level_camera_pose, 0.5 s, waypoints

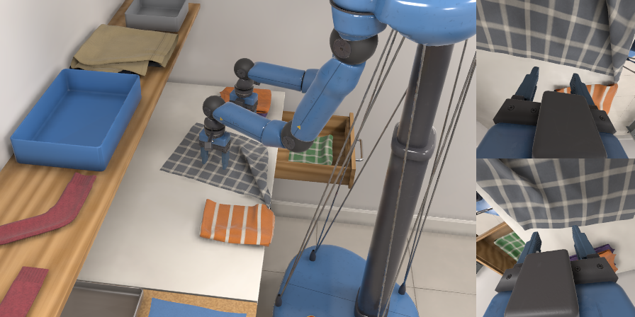R 40 1225 1801, 0 100 0, -92 0 40, 64. L -57 1224 1547, 0 100 0, 92 0 -38, 65. Base. Camera 2083, 1 62 79, 100 -2 0
R510806700500600500408500540064 L486806637500600500592500462065 B500500500

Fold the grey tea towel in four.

R510827703499600500411499545061 L486827639500600500591500459062
